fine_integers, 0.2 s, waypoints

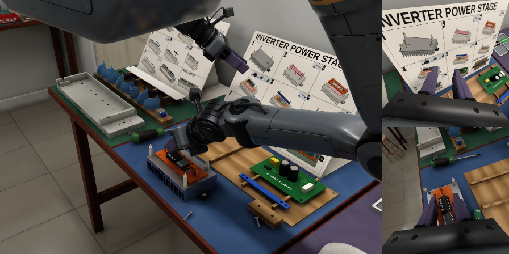R 250 133 89, 15 71 -68, 96 -28 -8, 36. L 550 170 207, 54 -54 -65, -71 -70 0, 34. Base. Camera -281 -431 601, 62 60 -51, 70 -72 -1
25040,13326,8866,-20075,-14545,-7978,3593,54957,16967,20721,23894,-9945,11085,3400,0,0,0

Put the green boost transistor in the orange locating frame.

26342,12408,9303,-23262,-11836,-6029,4793,54940,16995,20716,23901,-9948,11081,3400,0,15,0
